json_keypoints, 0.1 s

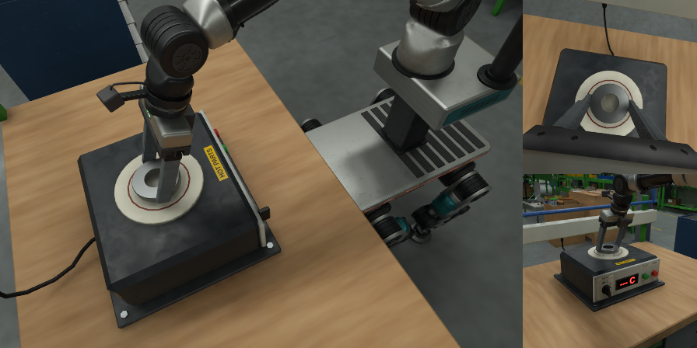R 749 100 161, 37 0 -93, 0 -100 0, 86. Camera 707 526 707, -20 -52 -83, -90 43 -5
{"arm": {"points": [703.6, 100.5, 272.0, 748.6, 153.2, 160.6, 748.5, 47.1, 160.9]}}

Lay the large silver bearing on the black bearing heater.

{"arm": {"points": [703.4, 100.4, 267.0, 748.5, 148.2, 155.7, 748.6, 52.2, 155.9]}}
